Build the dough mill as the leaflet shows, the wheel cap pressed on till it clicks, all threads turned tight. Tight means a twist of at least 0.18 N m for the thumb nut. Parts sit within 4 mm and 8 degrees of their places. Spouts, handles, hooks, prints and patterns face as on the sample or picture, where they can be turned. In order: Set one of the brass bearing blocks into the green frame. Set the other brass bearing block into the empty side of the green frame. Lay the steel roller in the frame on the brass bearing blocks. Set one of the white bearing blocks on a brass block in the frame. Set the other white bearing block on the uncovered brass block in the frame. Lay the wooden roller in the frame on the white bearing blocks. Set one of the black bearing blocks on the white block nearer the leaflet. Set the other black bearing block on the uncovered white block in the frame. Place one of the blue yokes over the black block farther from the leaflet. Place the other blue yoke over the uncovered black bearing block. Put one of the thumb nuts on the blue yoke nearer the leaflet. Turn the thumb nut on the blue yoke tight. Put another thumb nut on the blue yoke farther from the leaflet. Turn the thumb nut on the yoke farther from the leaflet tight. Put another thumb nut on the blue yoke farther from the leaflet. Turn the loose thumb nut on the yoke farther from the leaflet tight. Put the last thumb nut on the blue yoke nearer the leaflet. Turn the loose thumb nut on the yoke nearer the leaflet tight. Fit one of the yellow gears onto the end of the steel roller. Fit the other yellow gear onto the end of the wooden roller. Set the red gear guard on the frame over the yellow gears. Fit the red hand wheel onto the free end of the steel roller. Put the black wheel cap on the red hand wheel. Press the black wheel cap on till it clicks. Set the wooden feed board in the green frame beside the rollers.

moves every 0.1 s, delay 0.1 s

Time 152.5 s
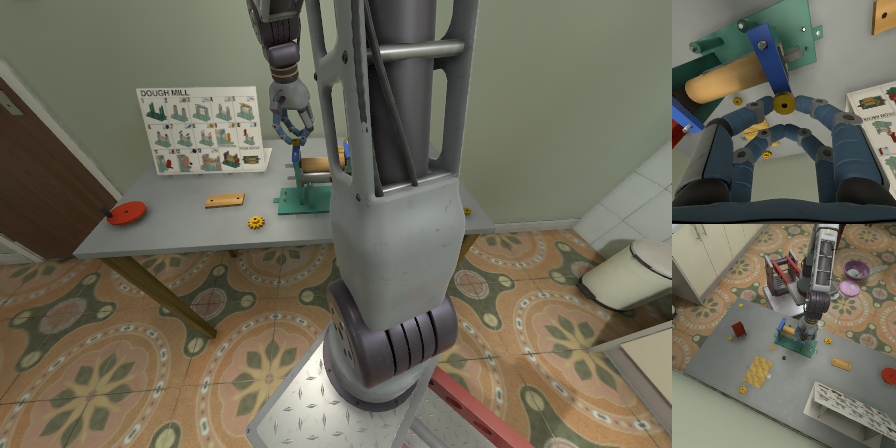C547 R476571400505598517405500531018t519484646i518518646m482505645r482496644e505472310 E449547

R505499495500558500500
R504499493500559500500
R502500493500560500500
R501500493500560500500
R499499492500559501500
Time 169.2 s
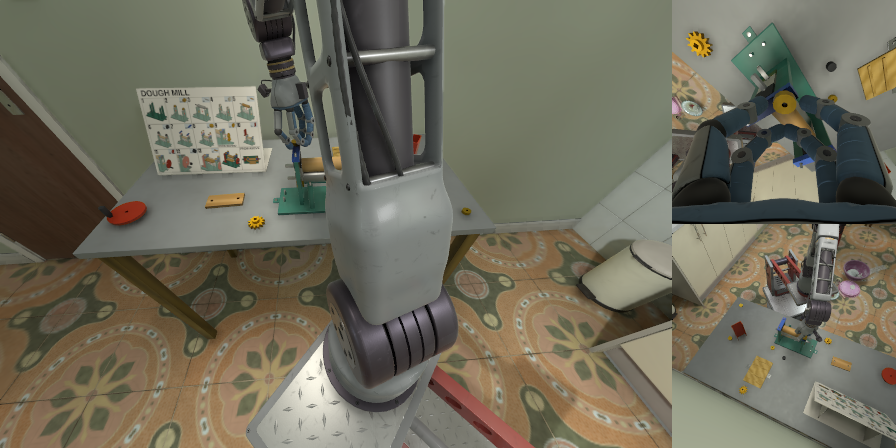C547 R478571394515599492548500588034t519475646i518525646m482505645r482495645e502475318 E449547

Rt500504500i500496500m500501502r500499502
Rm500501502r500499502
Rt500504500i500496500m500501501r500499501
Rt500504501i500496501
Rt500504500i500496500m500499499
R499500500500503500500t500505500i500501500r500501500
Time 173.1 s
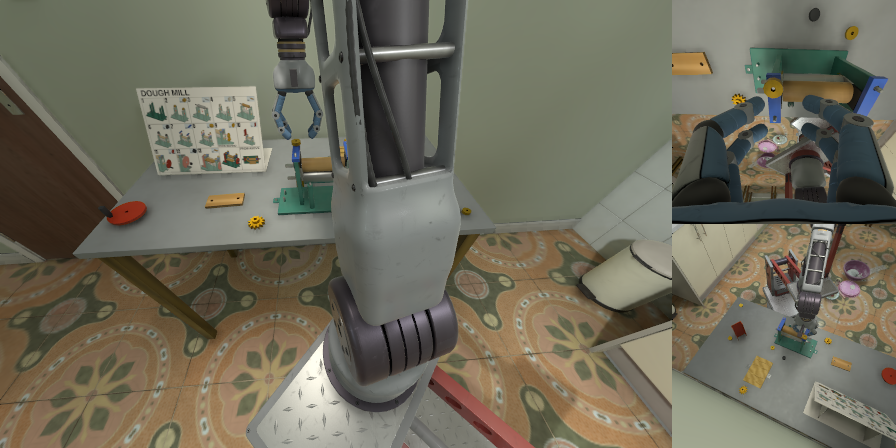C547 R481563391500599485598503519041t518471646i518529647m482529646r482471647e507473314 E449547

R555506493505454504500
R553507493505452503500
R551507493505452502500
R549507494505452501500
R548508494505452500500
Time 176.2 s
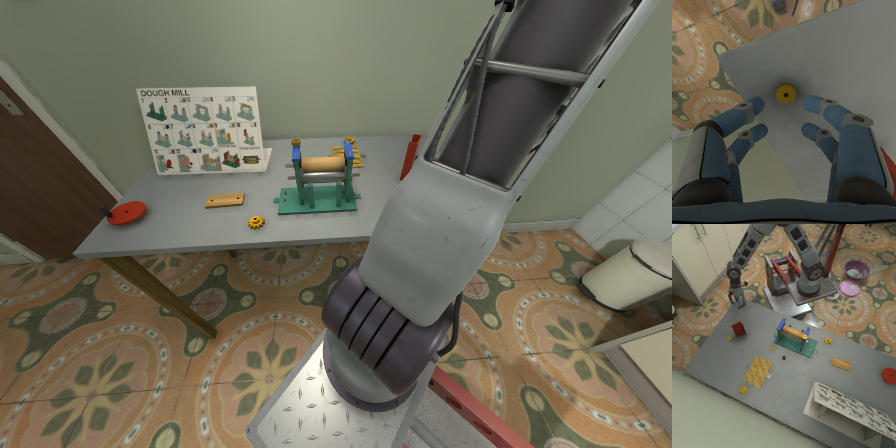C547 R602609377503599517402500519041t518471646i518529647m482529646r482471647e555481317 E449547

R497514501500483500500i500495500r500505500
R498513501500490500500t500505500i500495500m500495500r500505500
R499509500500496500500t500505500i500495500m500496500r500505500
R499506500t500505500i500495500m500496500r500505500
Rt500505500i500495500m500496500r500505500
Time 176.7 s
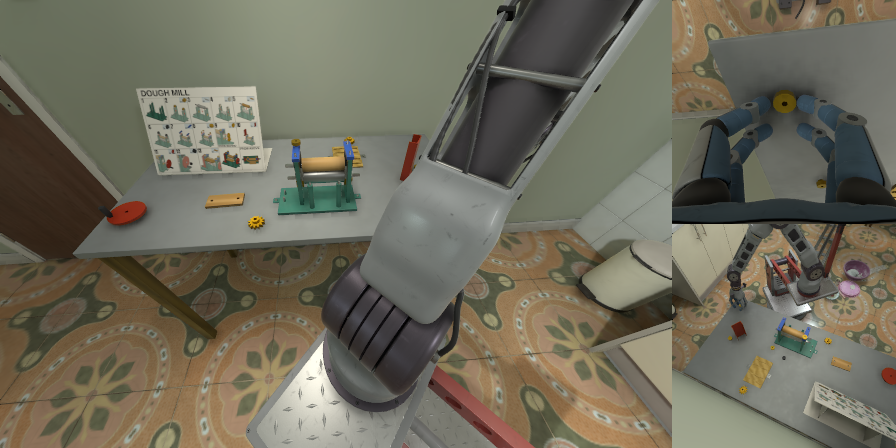C547 R601614377499599517400500498027t518479646i518522647m482523646r482478647e557483320 E449547

Rt500502500i500494500m500496500r500505500
Rt500499500i500499500m500496500r500505500
Rm500496500r500505500
Ri500500499m500496500r500505500
Rm500496500r500505500
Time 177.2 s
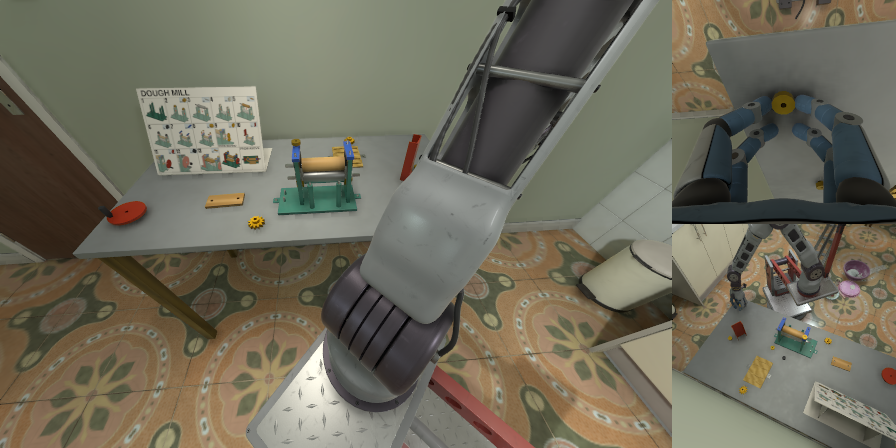C547 R601615377499599517400500498024t518480647i518520647m482517646r482486647e558483320 E449547

Rm500495500r500505500
Rm500495500r500505500
Rm500495500r500506500
Rm500495500
Rm500495500
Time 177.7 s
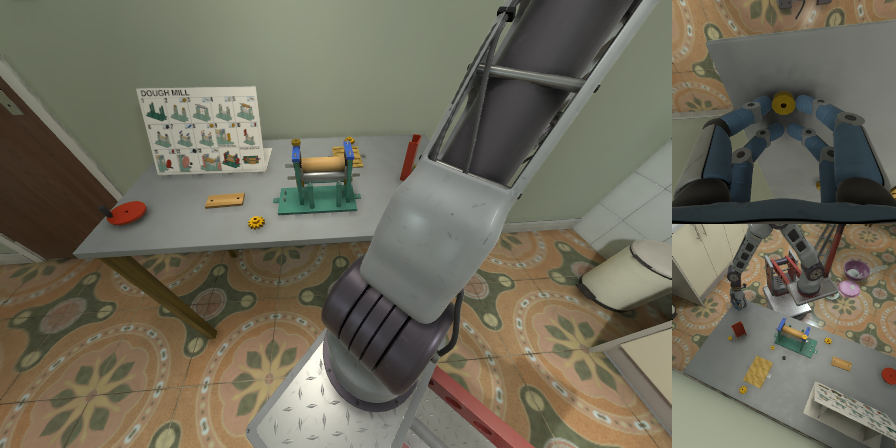C547 R601615377499599517400500498024t518480647i518520646m482510646r482493647e558484320 E449547

Rm500497500
Rt500513495i500482493m500483490r500519489
Rt500525489i500466483m500468479r500534477
Rt500524488i500467482m500468478r500534476
Rt500524488i500466482m500468478r500534476
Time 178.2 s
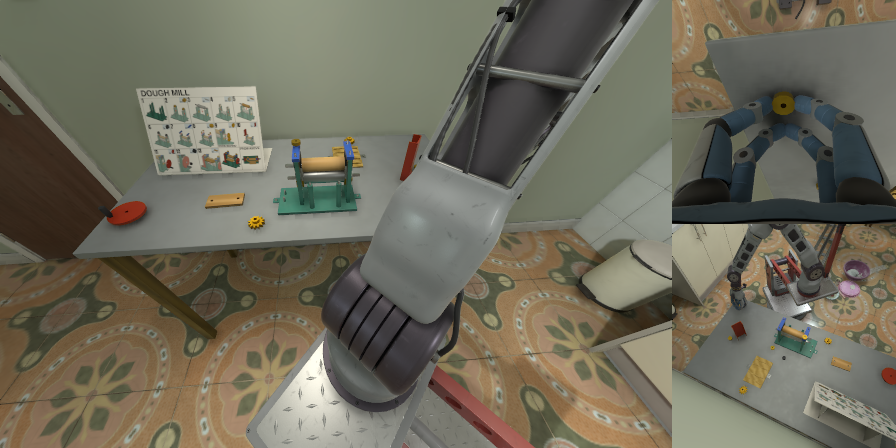C547 R601615377499599517400500498019t518482646i518518646m482506646r482496646e558484320 E449547

R500498500500499500500t500525488i500465481m500467477r500535475
R500491500500498500500m500466476r500536474
R497482501500497500500t500526487i500464480m500465476r500536473
R484473504500493500500i500463479m500465475r500537473
R469467508499489499500t500527486i500462478m500464474r500537472
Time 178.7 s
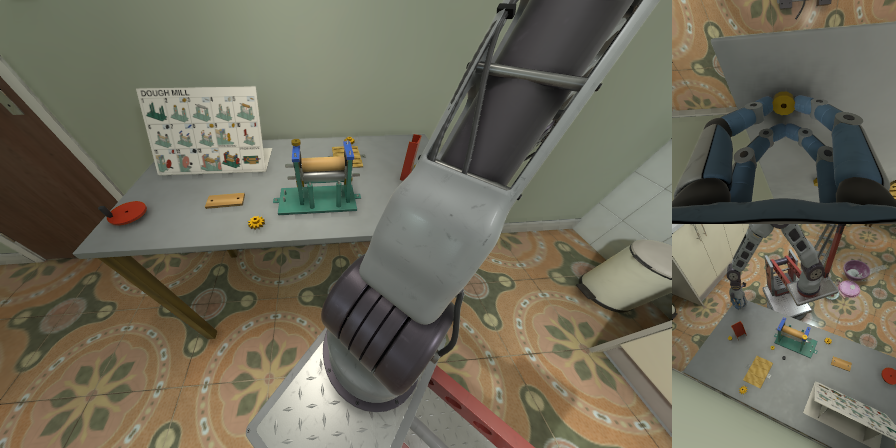C547 R600611377499599517400500496018t518483646i518518645m482506645r482497646e556482318 E449547

R458467511499485499500r500538471
R454470512499483500500i500461477m500463473r500539470
R452473512499481500500t500530484i500458474m500461470r500540467
R451474512498481500500t500531482i500457472m500459467r500542464
R451475512499480500500
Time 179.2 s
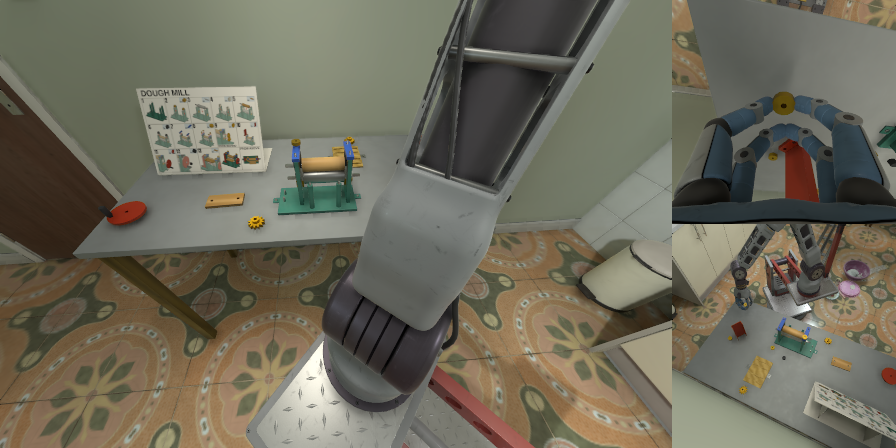C547 R580596382496599515404501471018t518483646i518517645m482506645r482497646e541475312 E449547

R452476513499479501500
R451476513499478501500
R451476513499478501500
R451475512500478501500
R451475512501479501500
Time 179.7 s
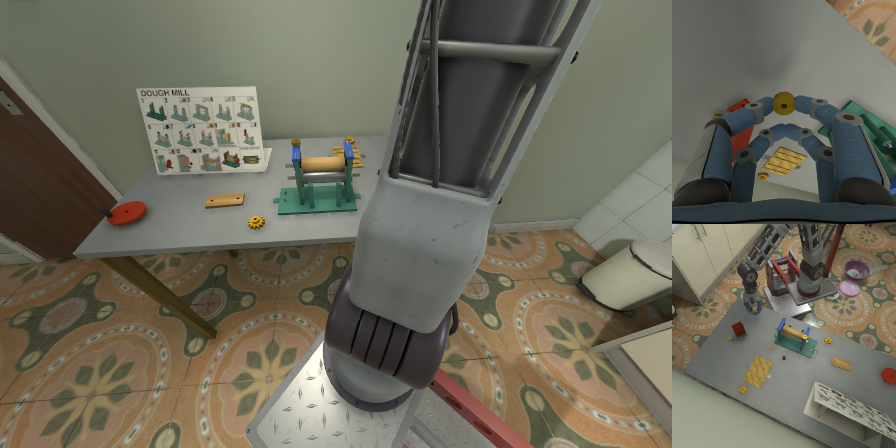C547 R555584388492599511422500438018t518483645i518518645m482506645r482497646e530471308 E449547

R451476513501479502500
R451477513500480502500
R451477513500481502500
R450477513501482501500
R450478513501483501500
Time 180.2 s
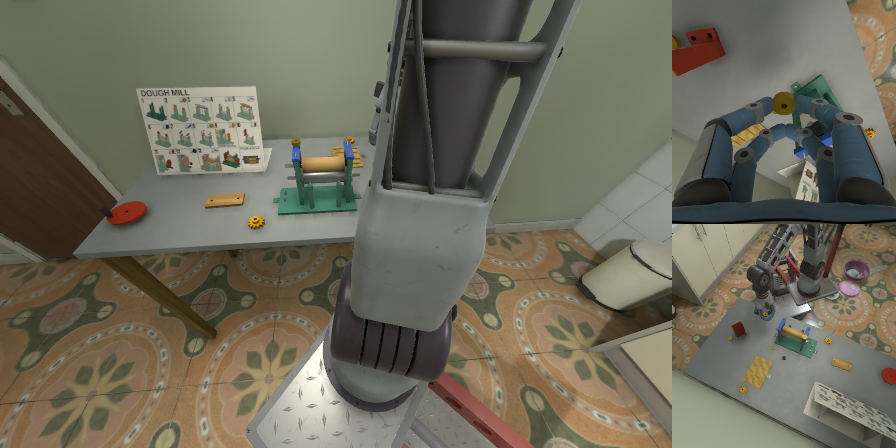C547 R530571394487599507449499414018t518483645i518518645m482506645r482497646e523470306 E449547

R451482512501485502500
R458492510501489502500
R467503508500493501500
R481510505
R493512502500499501500
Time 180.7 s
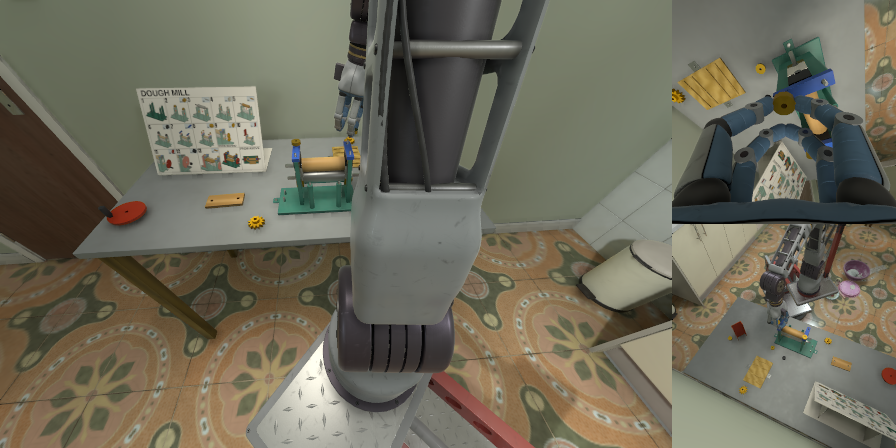C547 R508565400484599505470500405018t518483645i518518645m482506645r482497646e518471308 E449547

R499508500
hold
hold
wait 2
R501500500
R502501501
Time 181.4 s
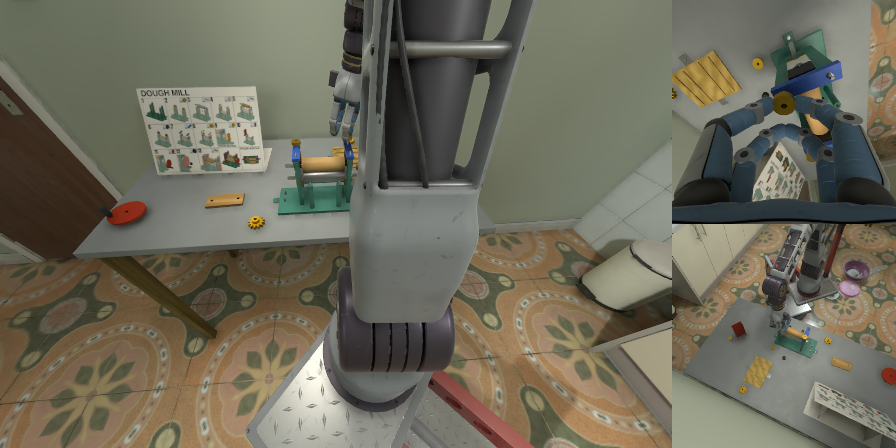C547 R506568400483598505471500404018t518483645i518518645m482506645r482497646e517471310 E449547

R501502501
R500504500
R500505499
R500506500
R500505500
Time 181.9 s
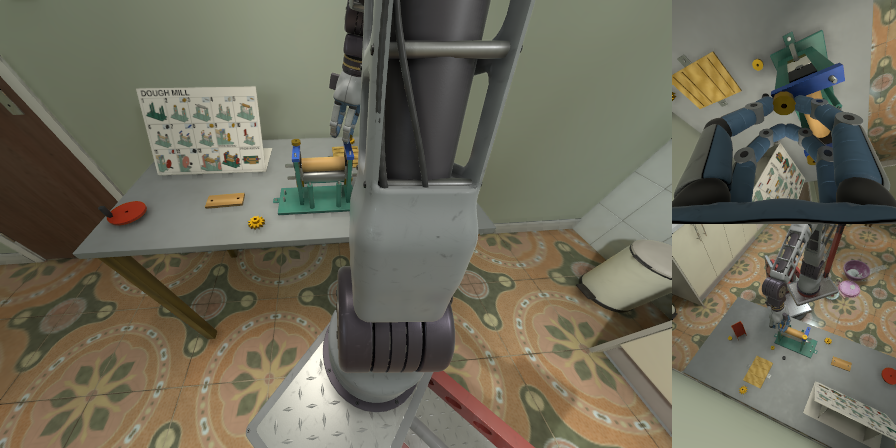C547 R506570400483598505471500404018t518483645i518518645m482506645r482497646e517471311 E449547

R500504500
hold
hold
R502501502500523500500
R504500505500546500500
R505500505500557500500
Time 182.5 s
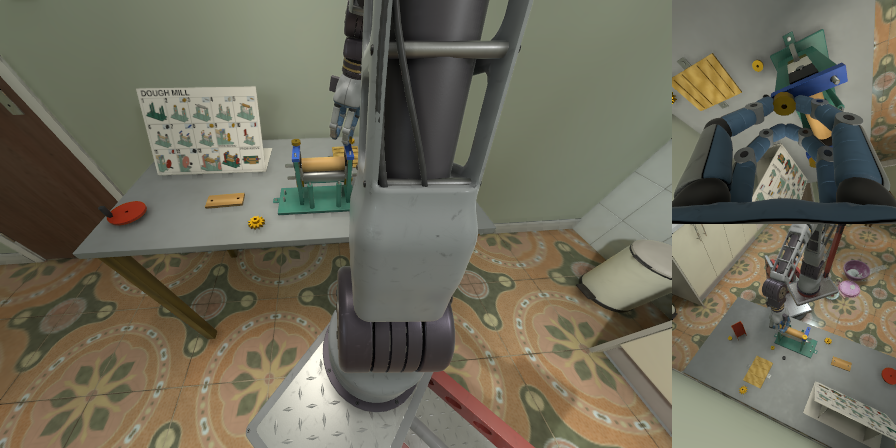C547 R506571401484598506461500408018t518484645i518518645m482506645r482497646e517471311 E449547

R506501504500557500500
R507500503500556500500
R507500502500555500500
R507500500500555500500t501530483i499456471
R507500499500555500500
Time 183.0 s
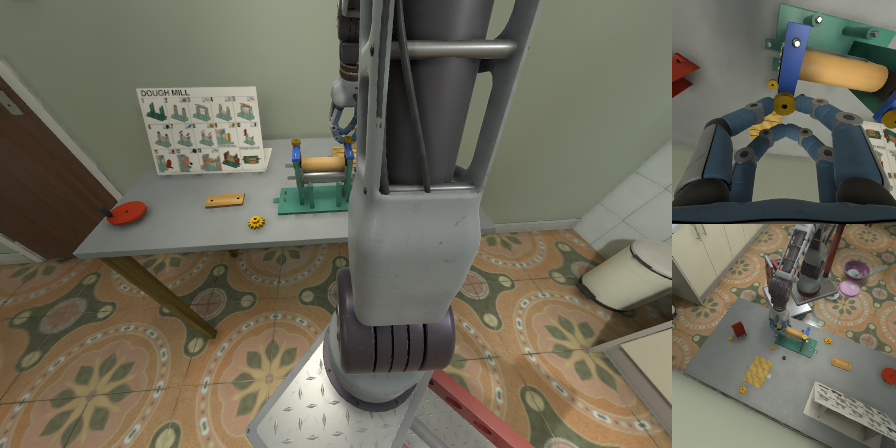C547 R509571403496599517402500481018t518484645i518518645m482506645r482497646e516470307 E449547

R507500498500556500500
R506501496500556500500
R505501495500557500500
R505500494500559500500
R503501493499560500500
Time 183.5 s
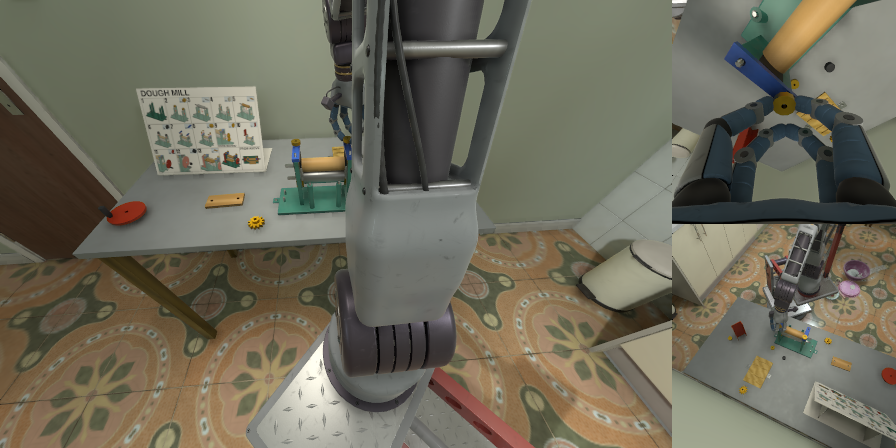C547 R513571402512599513429500571018t519484645i518518645m482506645r482497646e515471309 E449547

R501501492500561500500
R500500492500561500500
R499500493500560500500
R497501493500560500500
R495501494500560500500
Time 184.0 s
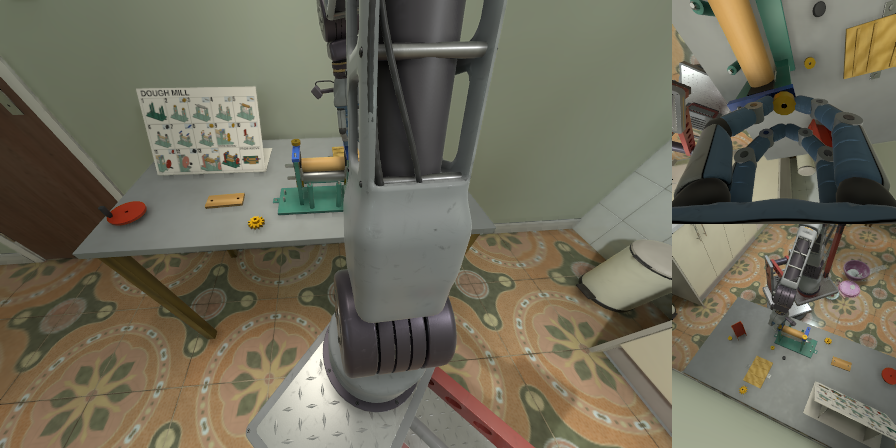C547 R514571398517598495526500596018t519483645i518518645m482506645r482497646e514473314 E449547

R494500495500560500500
R493500496500560500500
R493501498500561500500
R493501500500561501500
R493500501500560501500
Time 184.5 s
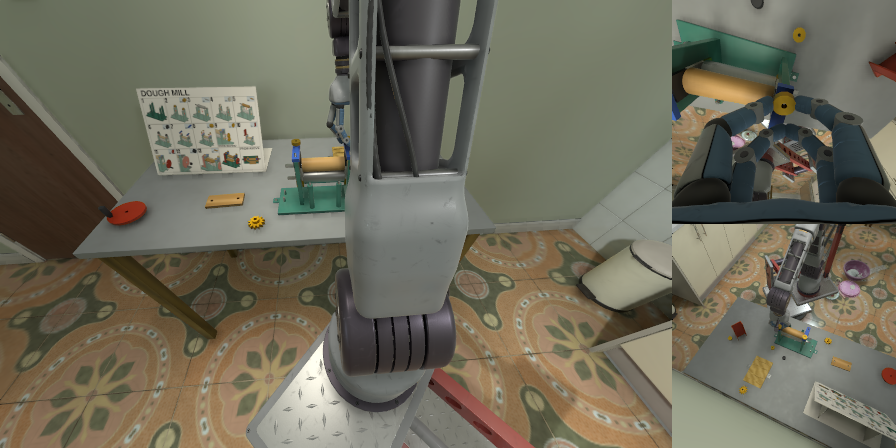C547 R511571395505598483597500525018t519484645i518518645m482506645r482497646e515474318 E449547

R493500502500560500500
R493501504500560500500
R495501506500560500500
R496500506500560500500
R497500507500561500500
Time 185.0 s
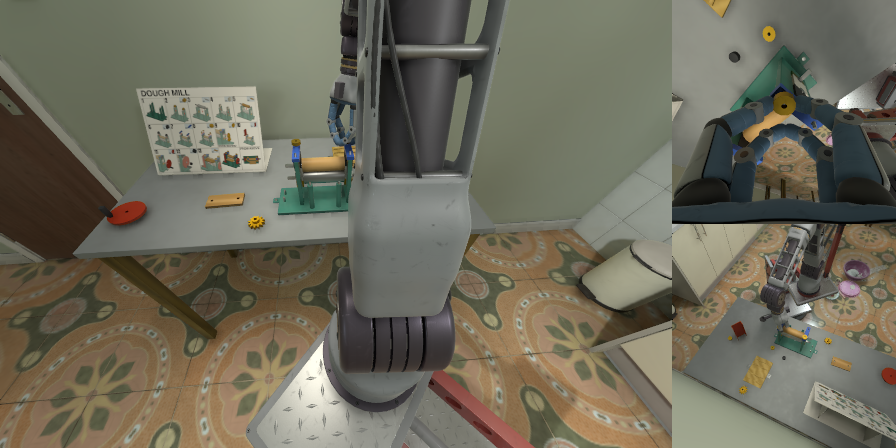C547 R507571396487598488570500428018t519484645i518518645m482506645r482497646e517474317 E449547

R499501507501552500500
R500501504500530500500
hold
R501500500500501500500
R501500500
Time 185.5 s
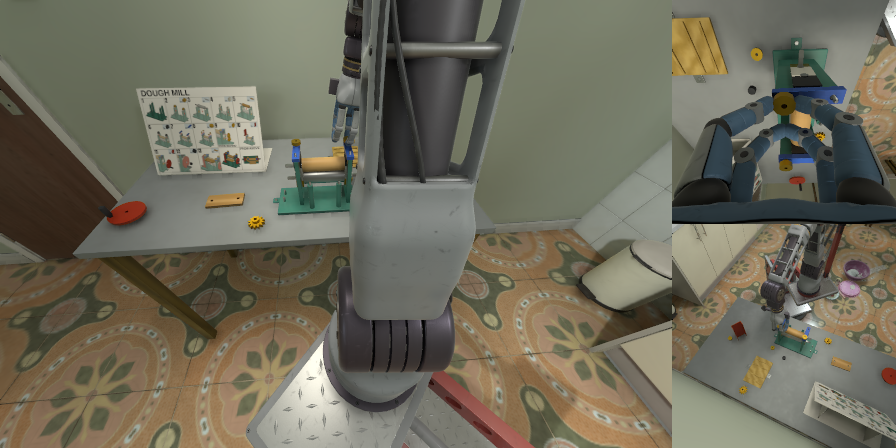C547 R506571399482598498508500400018t519484645i518518645m482506645r482497646e517472314 E449547

Rt500500499i500486494
Rt500488500i500510500
Rt500485499i500509498
Ri500510499
Rt500500501i500505501
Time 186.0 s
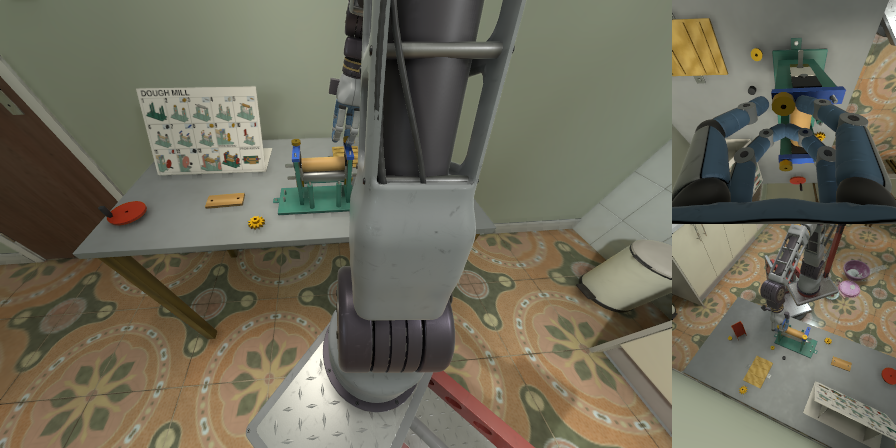C547 R506571399482598498508500400033t519473645i518523645m482506645r482497646e518472313 E449547

Rt500506501i500500502
Rt500506501i500498502
Rt500503501i500497501
hold
hold
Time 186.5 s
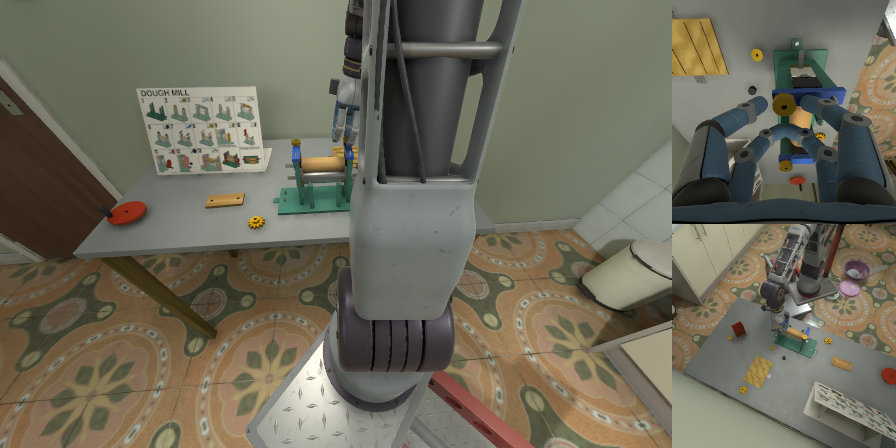C547 R506571399482598498508500400034t519475646i518525646m482506645r482497646e518472313 E449547

hold
R500500497500475500500
R501499494500451500500
R503499493500438500500
R504499493500437500500
R506501495500437500500
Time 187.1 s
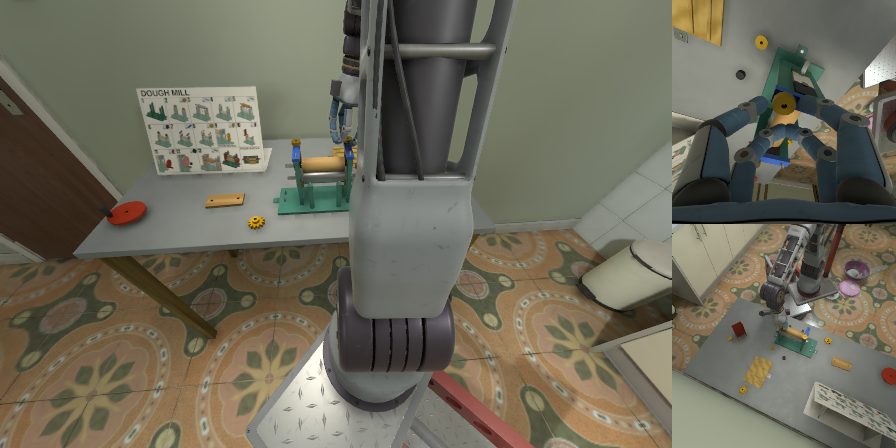C547 R506571397486598490558500419033t519475646i518525646m482506645r482497646e517473316 E449547

R507500496500437500500
R508500498500437500500
R507500499500436500500
R508500501500437500500
R507500503500437499500
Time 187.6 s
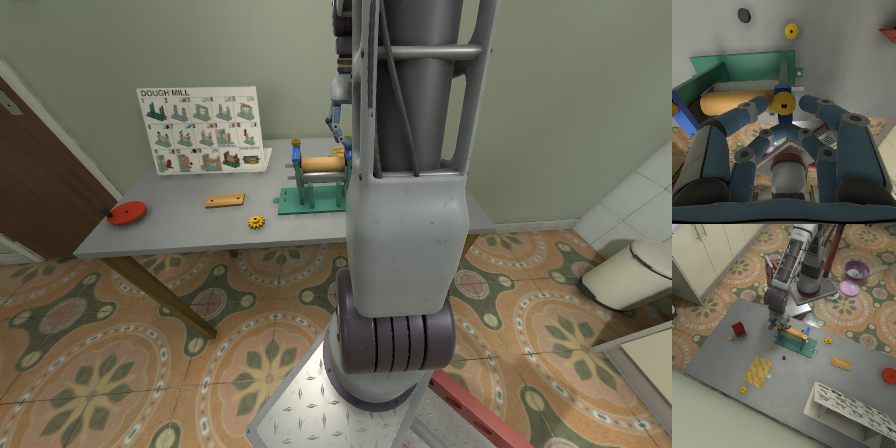C547 R510571395502598483599500516033t519475646i518525646m482506645r482497646e515474318 E449547

R506500505500437499500
R505500506500437500500
R505500507500437500500
R503500507500437500500
R500500508500436500500
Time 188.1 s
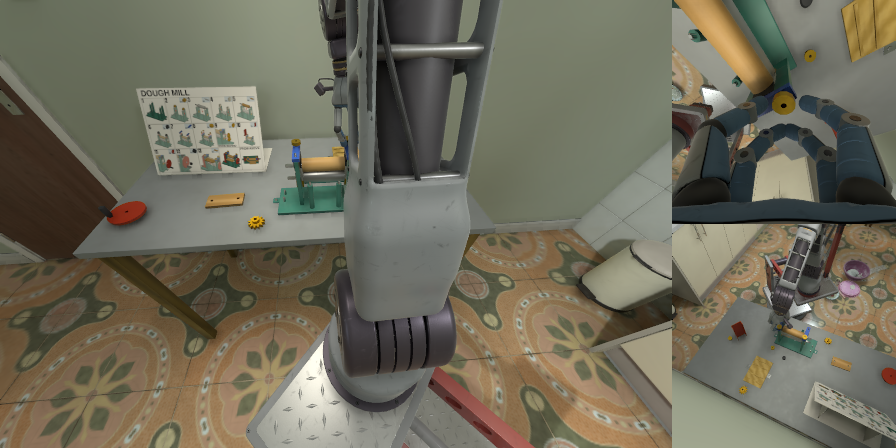C547 R514571398516598495530500595033t519475646i518525646m482506645r482497646e514473315 E449547

R499499508500437500500
R497500507500439500500
R496500506500441500500
R495500505500443500500
R495500504500444500500
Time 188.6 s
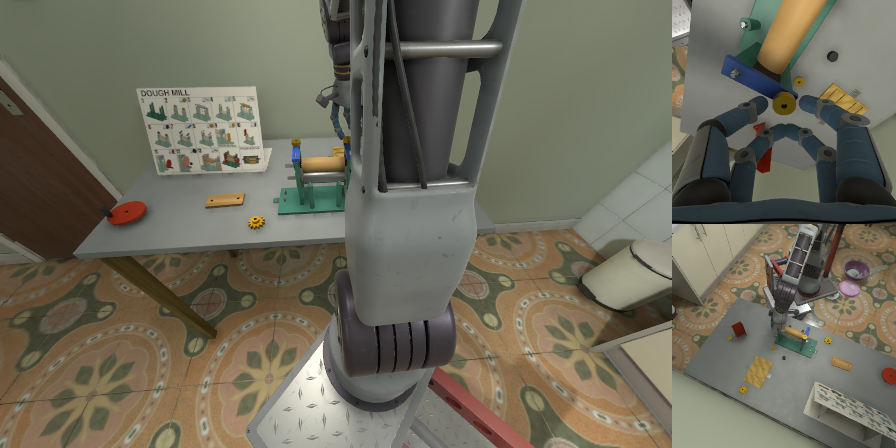C547 R513571402512599512430500572033t519475646i518525646m482506645r482497646e514471309 E449547

R494500503500445500500
R493500502500445500500
R493500500500445500500
R493500499500445500500
R494500497500445500500
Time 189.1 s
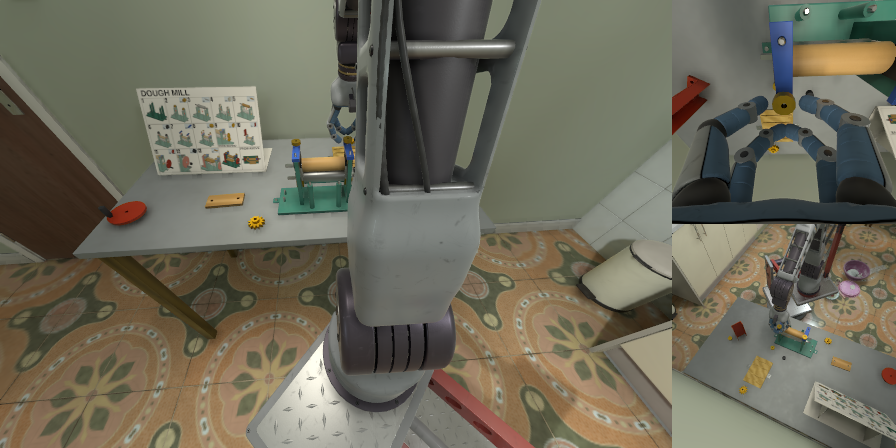C547 R509571403497599517401500483033t519475646i518525646m482506645r482497646e516470307 E449547

R494500496500444500500
R495500495500443500500
R497500496500458500500
R498500498500480500500
hold
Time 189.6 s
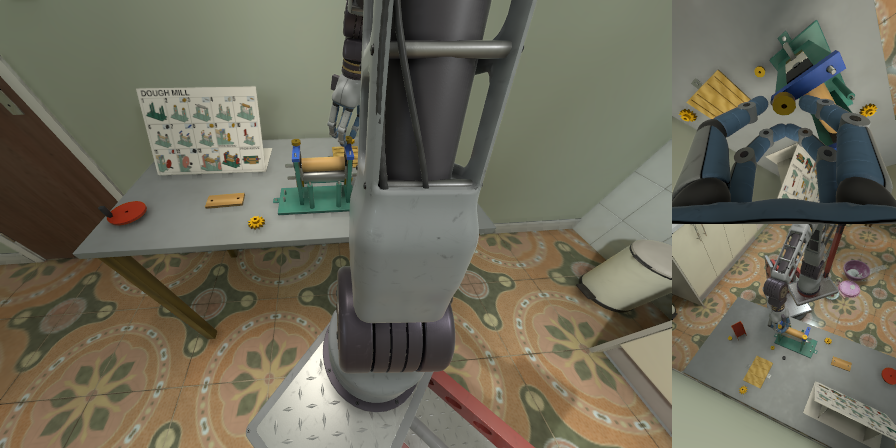C547 R506571401485599508453500412033t519475646i518525646m482506645r482497646e517471310 E449547

hold
R500500500500500500500m500466476r500535473
Rt500504500i500497500m500499501r500498501
Rt500505500i500496500m500500501r500497501
Rt500505500i500496500r500497500
Rt500505500i500496500m500499500
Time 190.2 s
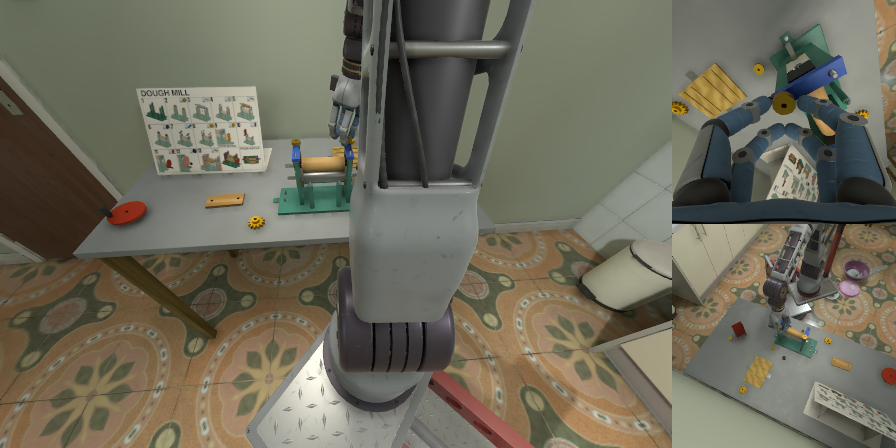C547 R506571401484599507457500410026t519479646i518522646m482507647r482493647e517471310 E449547

R501500501500504500500t500505500i500496500
R502500502500522500500t499500500i500499500r500502500
R504500504500543500500t500512495i500482493m500484491r500516491
R505500504500554500500t500524488i500465482m500467478r500532478
R506501504500555500500t500533481i500455471m500458465r500541466
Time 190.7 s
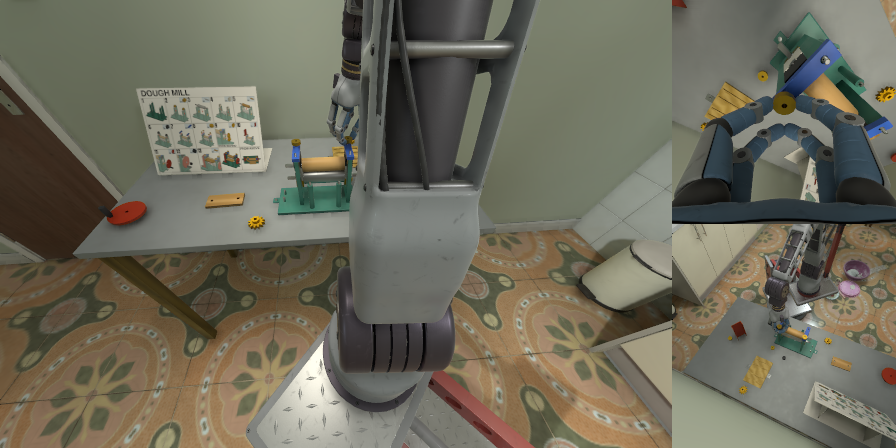C547 R507571402488599512426500433020t518483646i518519646m482506646r482495645e517471309 E449547

R507500502500555500500m500459466
R507500501500555500500
R507500500500555500500m500459467r500541468
R507500498500556500500
R506500497500556500500
